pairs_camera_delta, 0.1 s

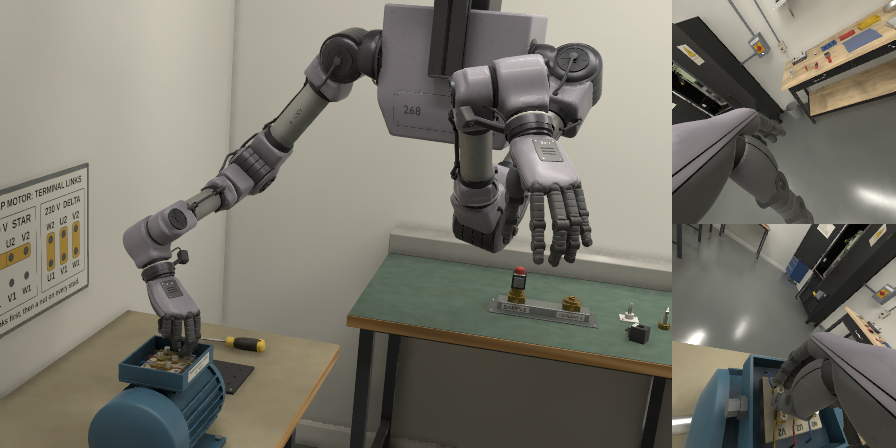R -301 239 1630, -7 96 25, 71 23 -67, 13, tips 15 33 124, 22 61 125, 5 61 126, -11 40 66, -27 38 60. L 249 23 1095, -7 96 25, -24 -27 93, 96, tips 15 12 123, 26 -105 124, 5 -106 125, -16 -106 122, -40 -102 103. Base. Camera 883, 7 -96 -26

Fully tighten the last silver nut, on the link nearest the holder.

R: position x=+0 y=+0 z=+0 rotation rx=+0.0 ry=+0.5 rz=+0.1 grip=-4 thumb thumb_x=+0 thumb_y=+4 thumb_z=+0 index index_x=+0 index_y=-3 index_z=+0 middle middle_x=+0 middle_y=-4 middle_z=+0 ring ring_x=+0 ring_y=+0 ring_z=+0 little little_x=+0 little_y=+0 little_z=+0 | L: position x=+0 y=+0 z=+0 | base forward=+0 left=+0 turn_left=+0.0
